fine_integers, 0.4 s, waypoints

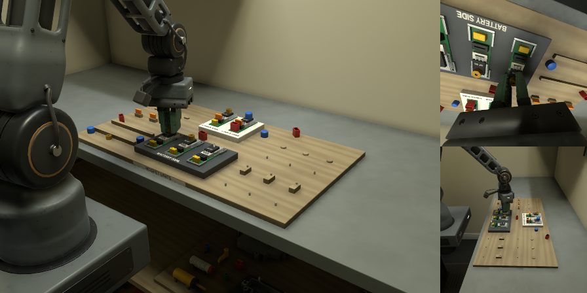R 427 65 60, 0 0 -100, -40 92 0, 12. Base. Camera -215 -549 426, 72 54 -43, 59 -81 -2
42699,6459,6048,6358,-30753,35,1203,0,0,0

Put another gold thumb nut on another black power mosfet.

42682,6480,5948,6370,-30753,21,2703,-1,0,0
